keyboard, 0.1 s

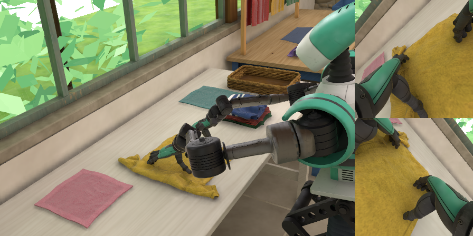R 36 864 1441, 0 100 1, -95 0 32, 84, tips 15 -3 124, 21 96 125, 4 96 125, -13 97 122, -27 95 107. L -80 873 1298, 0 100 1, 84 1 -55, 96, tips 15 36 106, 21 -130 107, 3 -130 108, -12 -131 104, -30 -124 85. Base. Camera 880, -3 45 89, 100 7 0

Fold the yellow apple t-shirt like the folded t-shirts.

R> d1 w2 L> a1 f1 s2 e1
